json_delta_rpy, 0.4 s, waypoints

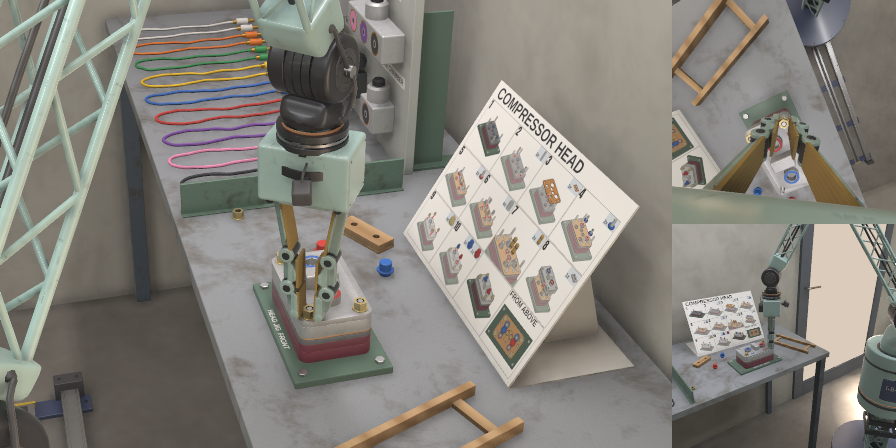R 74 -622 107, 0 0 -100, 96 28 0, 18. Base. Camera -591 392 930, 45 -74 -50, -84 -54 3

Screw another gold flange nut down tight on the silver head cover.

{"arm": {"position": {"x": -0.1, "y": 0.0, "z": 0.0}, "rotation": {"roll": 0.0, "pitch": 0.0, "yaw": -0.7}, "grip": 0.19}, "base": {"forward": -0.1, "left": 0.0, "turn_left": 0.0}}
